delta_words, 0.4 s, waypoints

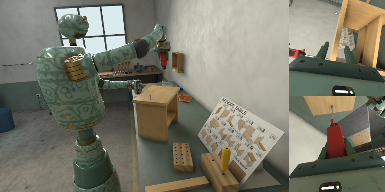R 133 132 1187, 15 87 47, -96 1 29, 42. L -26 352 1180, 52 0 -86, -1 100 -1, 50. Base. Camera 1443, -2 32 95, 100 7 0

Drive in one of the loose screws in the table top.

R up 1 close 10 L right 12 down 1 near 23 B500500500
